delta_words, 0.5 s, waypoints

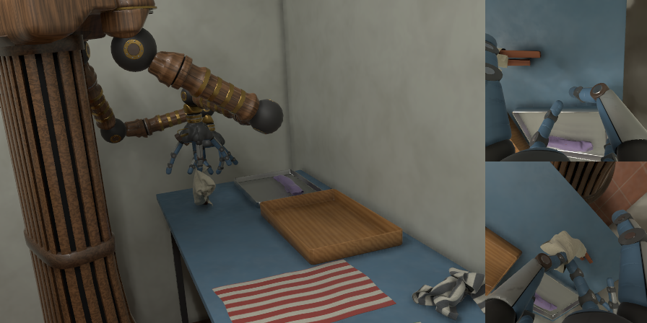R -211 512 1864, 0 100 0, -25 -1 97, 0, tips 0 -9 180, 119 0 176, 0 11 180, -119 0 176. L -178 616 2157, 6 98 -20, -75 18 64, 23, tips 0 21 179, 146 0 158, 0 -22 179, -146 0 157. Base. Camera 725, -2 26 97, 100 8 0

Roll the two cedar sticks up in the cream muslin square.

R right 5 up 5 near 20 ccw 1t500510495i499500500m500487493r501500500 L right 0 tipaway 0 open 1t500499500i500500500m500499500r500500500 B500500500
